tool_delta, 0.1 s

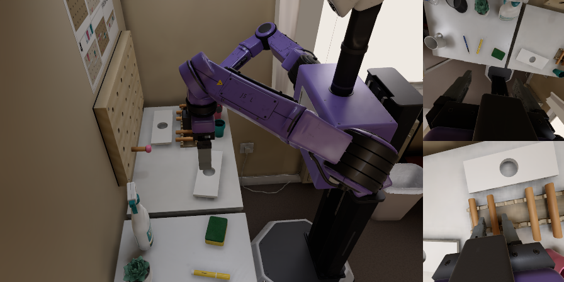R -115 906 1130, -42 91 -3, -6 0 100, 37. L -28 536 564, 0 100 0, -7 0 100, 94. Base. Camera 1723, -1 67 74, 100 2 0

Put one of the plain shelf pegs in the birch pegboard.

R497499507 L500500500 B500500500
